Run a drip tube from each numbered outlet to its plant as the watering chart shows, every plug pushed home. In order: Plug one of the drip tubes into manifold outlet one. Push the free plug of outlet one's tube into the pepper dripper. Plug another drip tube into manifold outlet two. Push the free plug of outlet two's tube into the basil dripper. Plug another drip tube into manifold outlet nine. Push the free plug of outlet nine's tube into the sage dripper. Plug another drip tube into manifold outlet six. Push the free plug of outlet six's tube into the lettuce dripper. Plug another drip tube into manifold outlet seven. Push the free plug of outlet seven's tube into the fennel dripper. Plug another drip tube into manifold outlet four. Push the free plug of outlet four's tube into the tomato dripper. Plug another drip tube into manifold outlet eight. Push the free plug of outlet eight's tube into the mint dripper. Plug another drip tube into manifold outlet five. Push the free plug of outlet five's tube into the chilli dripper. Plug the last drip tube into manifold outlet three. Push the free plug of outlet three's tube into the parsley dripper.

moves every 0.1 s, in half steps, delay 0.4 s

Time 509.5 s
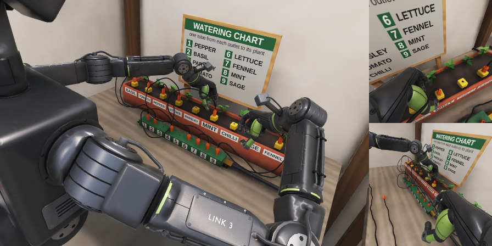C534 R551610396455589505502495600026t516518607i516575608m506544574r490540566l478539559e550598304 L536623474529592474438497422023t515479624i515427625m506457574r490460566l479461560e432582447

L468422521510500515500
L471430520510500513500
L477448513508500510500
L484468508505500507500
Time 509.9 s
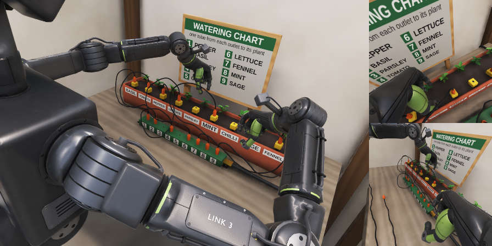C534 R551610396455589505502495600026t516518607i516575608m506544574r490540566l478539559e549598304 L528607481519596482438498421023t515480624i515427625m506457574r490460566l479461560e430571448

L491484504
hold
hold
L497498497502500499500
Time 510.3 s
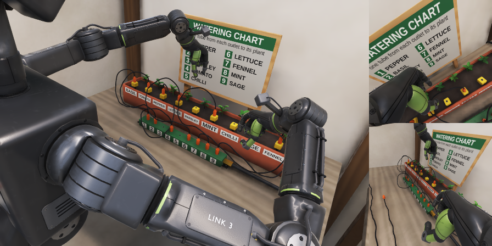C534 R551610396455589505502495600026t516518607i516575608m506544574r490540566l478539559e550598304 L522594485511599489438498421023t515479624i515427625m506457574r490460566l479461560e431563447

B495500500
L496498500500500500500 B482501500
B466501500
B455501500
